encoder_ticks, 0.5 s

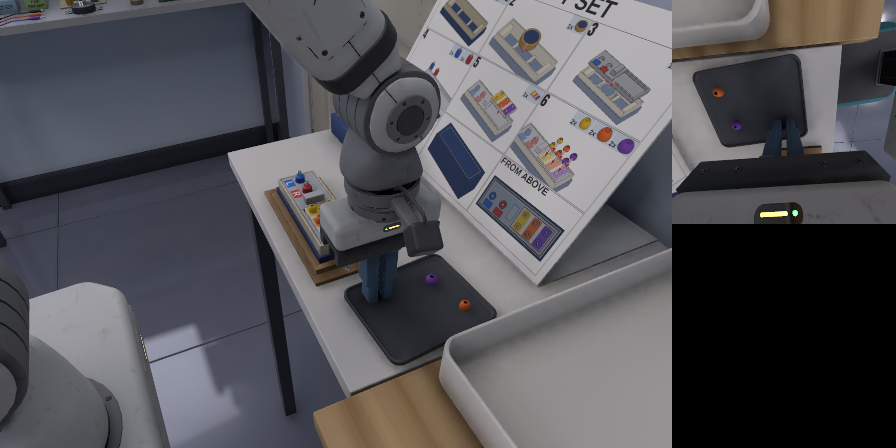R joints 1 12 132 0 36 92, 428 -8 17, 0 0 -100, -100 7 0, 6. Torso joints 344. Camera 225 -323 417, 34 69 -64, 89 -46 -2
2063,2184,3551,2052,2456,3097,6,344

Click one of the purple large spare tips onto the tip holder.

1971,2115,3536,2051,2539,3187,4,344
